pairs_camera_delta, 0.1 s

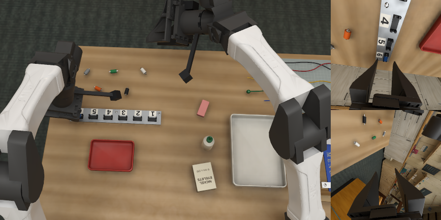R -26 -178 853, -81 -12 58, -58 1 -81, 46. L -243 8 912, -29 37 88, -4 92 -39, 40. Camera 889, 1 -37 -93

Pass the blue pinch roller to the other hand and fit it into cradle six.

R: position x=+0 y=+0 z=+0 rotation rx=-0.1 ry=-0.1 rz=+0.0 | L: position x=+1 y=-14 z=-30 rotation rx=+0.3 ry=+0.0 rz=-0.2
